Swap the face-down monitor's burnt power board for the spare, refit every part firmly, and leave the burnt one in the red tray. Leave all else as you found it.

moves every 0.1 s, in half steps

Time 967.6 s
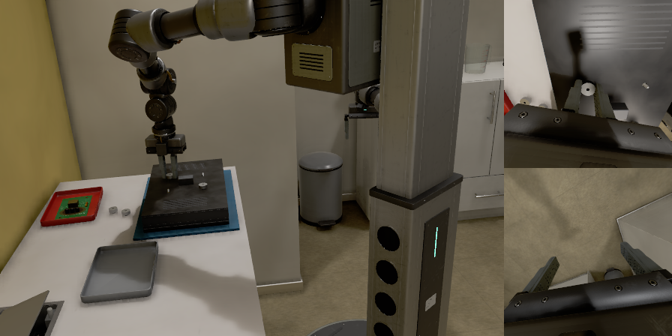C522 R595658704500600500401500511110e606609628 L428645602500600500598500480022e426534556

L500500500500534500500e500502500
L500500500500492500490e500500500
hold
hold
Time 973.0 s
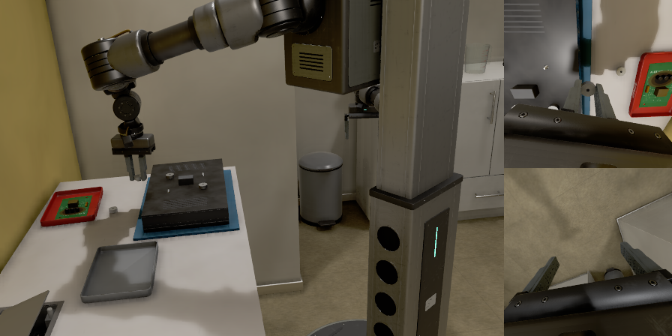C522 R595658704500600500401500511110e606609628 L412636582499600500400499508024e419544527

L609500563499446498500e512488567
L608500562500446500500e517492571
L608500562500446500500e523500575
L604498562500446500500e527498577
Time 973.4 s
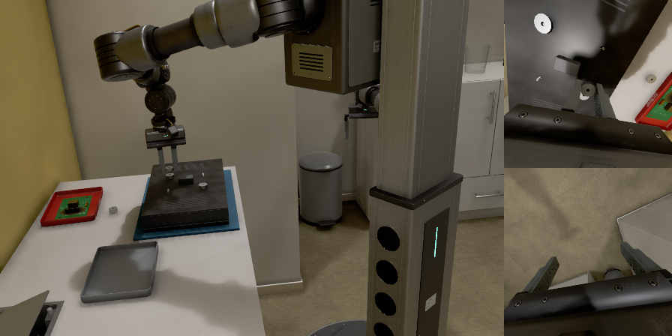C522 R595658704500600500401500511110e606609628 L432636594499600500404499473024e421543541

L596500557501446497500e530504575
L582500549500446500500e530508563
L566500538500446500500e527506549
L544500523500456500500e518498534
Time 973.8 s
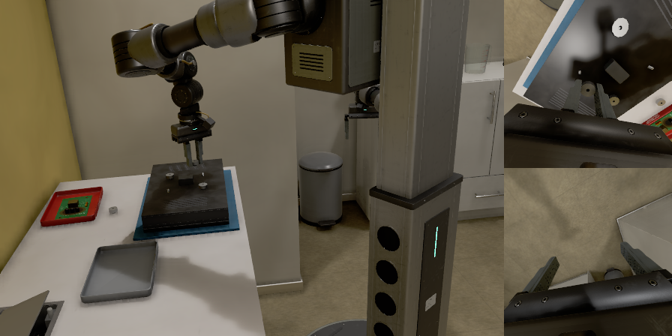C522 R595658704500600500401500511110e606609628 L449636604499600500420499441024e427544554

L520500511e507494517
Le501494506
hold
hold
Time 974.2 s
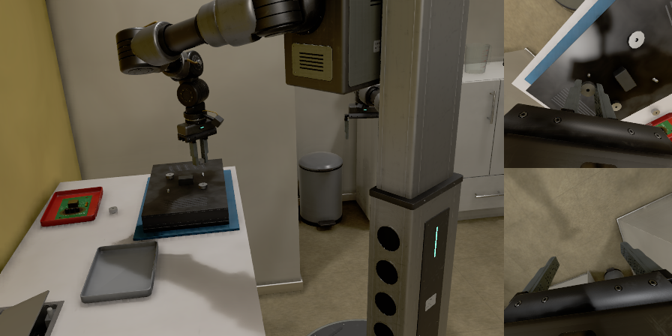C522 R595658704500600500401500511110e606609628 L451636606500600500426500433024e428543556

hold
L500500500500498500500
L502508496
L507522491
L508532490
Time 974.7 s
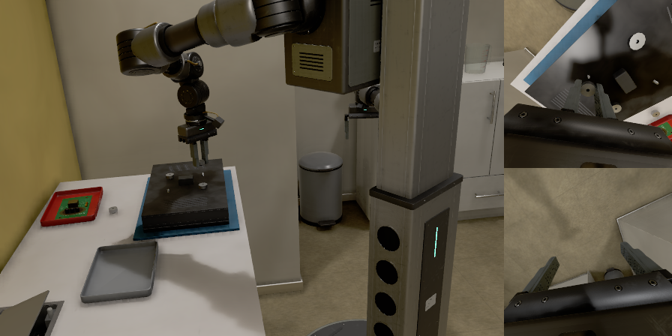C522 R595658704500600500401500511110e606609628 L452638605500600499427500432024e428544556

L505532492502502499500
L502522496
hold
hold
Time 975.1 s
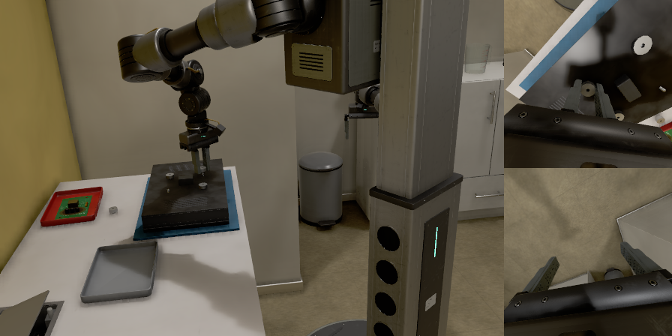C522 R595658704500600500401500511110e606609628 L452643604500600500426500433024e429547555

hold
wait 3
L500502500
hold
hold
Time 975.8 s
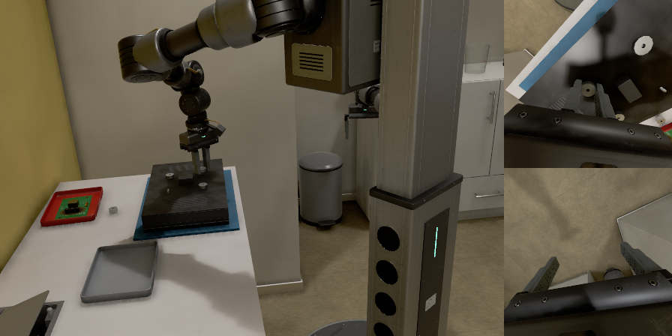C522 R595658704500600500401500511110e606609628 L453643604500600500426500433024e429548555

hold
L502502499
L502506499
L500508500
L500508500
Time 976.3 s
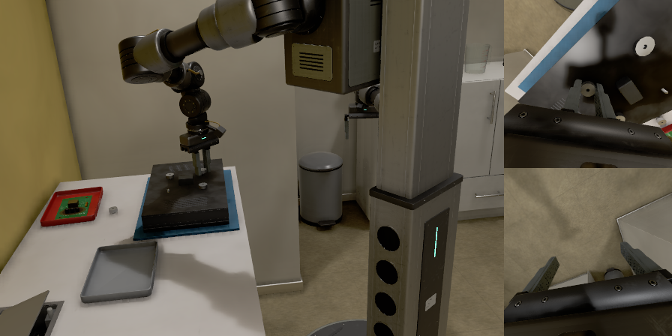C522 R595658704500600500401500511110e606609628 L453644604500600500426500433024e429548555

L500508500
L500508500
hold
L500504500
hold
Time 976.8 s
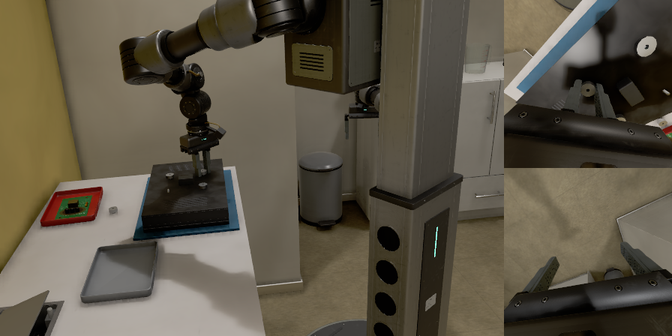C522 R595658704500600500401500511110e606609628 L453645604500600500426500433023e430549555

hold
L500502500500522500500
L500502500500548500500
L500502500500582500500e499480510
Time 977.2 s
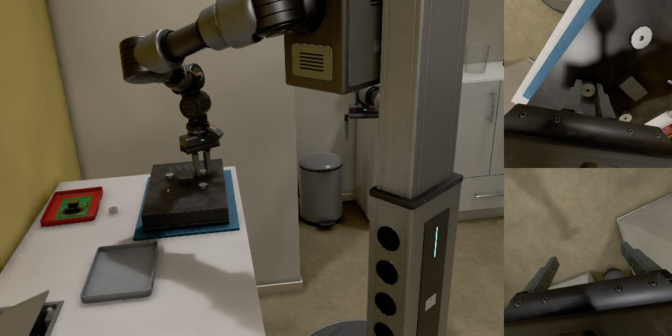C522 R595658704500600500401500511110e606609628 L453645604500600500414500449023e430548555

L500500500500606500500
L500500500500620500500
L500500500500624500500e501472518
L500500500500622500500
